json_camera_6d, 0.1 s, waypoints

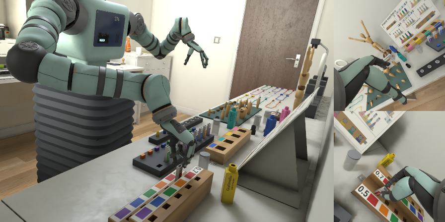R 35 132 647, -9 95 29, 83 24 -50, 9, tips 14 23 105, 13 52 106, 5 38 53. L 137 -228 1226, -10 95 29, -91 -21 36, 81, tips 13 10 103, 18 -89 104, 3 -90 105. Base. Camera 396, 10 -95 -29
{"right": {"position": [0.035, 0.132, 0.647], "rotation": [0.547, -0.196, 0.814, 0.832, 0.235, -0.502], "gripper": 0.009, "thumb": [0.014, 0.023, 0.105], "index": [0.013, 0.052, 0.106], "middle": [0.005, 0.038, 0.053]}, "left": {"position": [0.137, -0.228, 1.226], "rotation": [-0.402, 0.230, -0.886, -0.910, -0.205, 0.360], "gripper": 0.081, "thumb": [0.013, 0.010, 0.103], "index": [0.018, -0.089, 0.104], "middle": [0.003, -0.090, 0.105]}, "base": [0.000, 0.000, 0.000]}

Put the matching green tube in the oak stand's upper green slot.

{"right": {"position": [0.010, 0.085, 0.734], "rotation": [0.551, -0.195, 0.812, 0.831, 0.223, -0.510], "gripper": 0.009, "thumb": [0.013, 0.024, 0.105], "index": [0.012, 0.055, 0.106], "middle": [0.005, 0.037, 0.061]}, "left": {"position": [0.138, -0.228, 1.225], "rotation": [-0.402, 0.229, -0.886, -0.910, -0.205, 0.360], "gripper": 0.081, "thumb": [0.013, 0.010, 0.103], "index": [0.018, -0.089, 0.104], "middle": [0.003, -0.090, 0.105]}, "base": [0.001, 0.000, -0.001]}
